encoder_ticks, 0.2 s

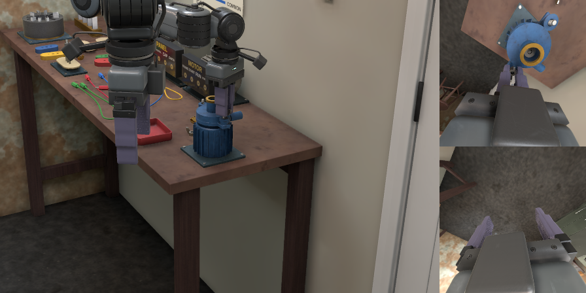R joints -34 98 15 101 -69 3 105, 363 -552 1175, 0 0 -100, 0 -100 0, 94. L joints 11 -6 -25 77 56 -88 120, 452 111 961, 0 0 -100, 50 87 0, 15. Torso joints 769. Base. Camera 557 -1520 1622, -6 90 -42, 100 8 1
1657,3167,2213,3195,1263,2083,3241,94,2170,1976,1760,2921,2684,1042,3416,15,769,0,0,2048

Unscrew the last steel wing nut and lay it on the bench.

1656,3167,2213,3195,1264,2083,3242,94,2177,2003,1725,2949,2703,1002,3418,0,769,0,0,2048
